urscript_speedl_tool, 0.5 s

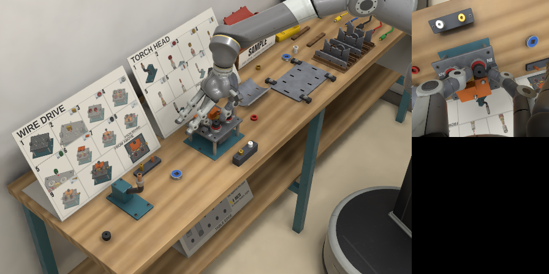R 36 1230 1432, -9 99 -5, -85 -11 -52, 28, tips 0 -26 175, 30 118 162, 0 25 178, -30 119 162. Base. Camera 2221, 0 68 74, 100 0 0

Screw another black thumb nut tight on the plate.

speedl(in_tool([0.000, 0.000, 0.004, 0.00, 0.05, -0.54]), a=5)
rq_move(206)
set_thumb([0.000, -0.002, 0.000])
set_index([0.000, 0.003, -0.004])
set_middle([0.000, 0.000, 0.000])
set_ring([0.000, 0.002, -0.002])
set_base([0.000, 0.000, 0.000])
